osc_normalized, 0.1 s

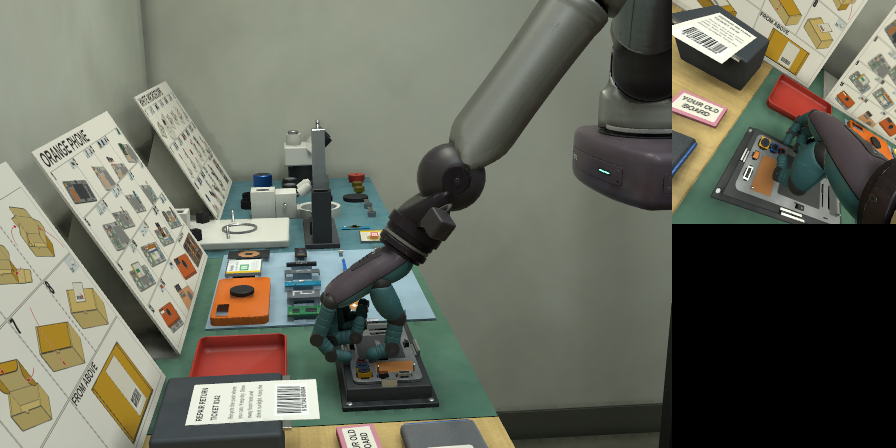R 525 327 24, -2 13 -99, 100 -6 -3, 7, tips 17 31 107, 18 62 108, 6 44 71, -10 41 61, -21 39 57. Base. Camera 589 1148 406, -5 -97 -25, -100 6 -2

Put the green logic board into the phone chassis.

[-0.002, -0.008, 0.013, -0.001, 0.001, 0.007, 0.86, 0.000, 0.000, 0.000, 0.000, 0.000, 0.000, 0.000, 0.000, 0.000, 0.000, 0.000, 0.000, 0.000, 0.000, 0.000, 0.000, 0.000, 0.000]
